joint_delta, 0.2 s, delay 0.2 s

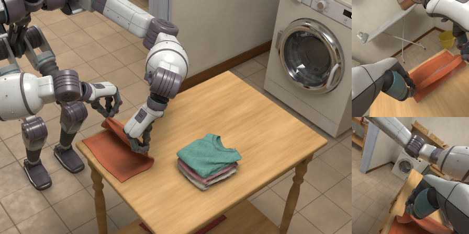R joints 115 44 -74 106 110 -60 -35, 684 -9 904, 0 17 -98, 0 98 17, 0, tips 21 46 153, 30 63 155, 6 61 153. L joints 118 16 -65 60 91 -88 -48, 896 -9 904, -1 18 -98, -1 98 18, 0, tips 22 -46 154, 31 -65 156, 4 -58 152. Torso joints 282. Base. Camera 1869 -675 2073, -58 48 -66, 62 79 3

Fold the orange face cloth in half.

R444552530502563532408500t506539482i498473486m501491495 L516446461463459489520501t505458480i497530486m503509495 B500500500
